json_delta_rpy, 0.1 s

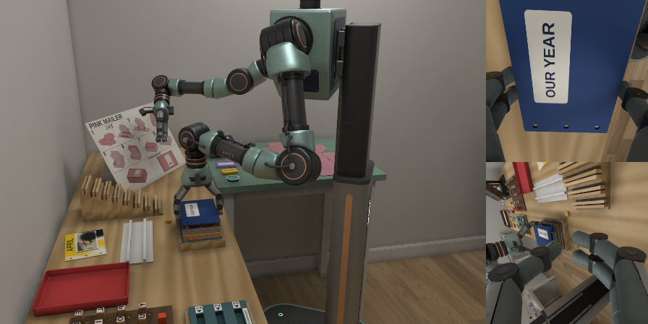R 577 14 216, -31 71 -63, 25 -58 -78, 10, tips 0 -14 146, 12 13 146, -12 13 146. L 304 295 82, -1 0 -100, -87 -49 1, 105, tips 0 63 146, 12 -59 147, -12 -59 147. Base. Camera -225 1408 668, 31 -89 -33, -94 -33 -1

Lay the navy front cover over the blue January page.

{"left": {"position": {"x": 0.0, "y": -0.2, "z": -1.9}, "grip": 0.72}}
